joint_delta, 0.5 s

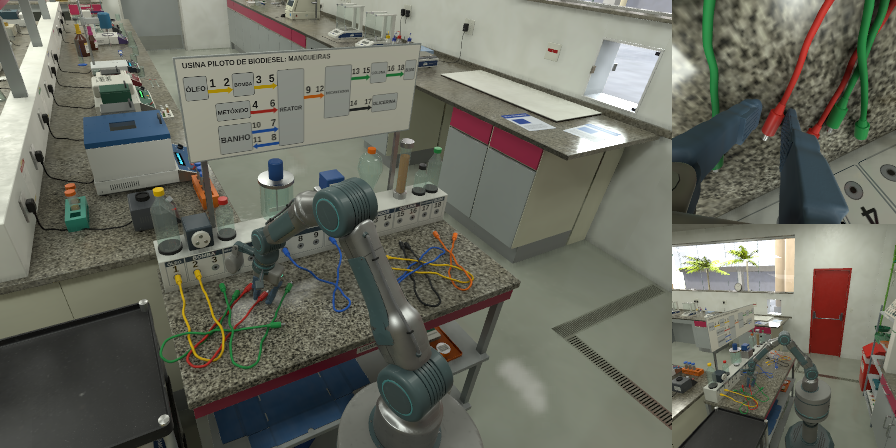R joints -24 31 104 6 32 57, 567 247 16, 18 13 -98, 59 78 21, 29. Torso joints 97. Base. Camera -452 389 962, 78 -30 -55, -33 -94 4

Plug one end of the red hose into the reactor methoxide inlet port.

R491502499489505518500 B500500500
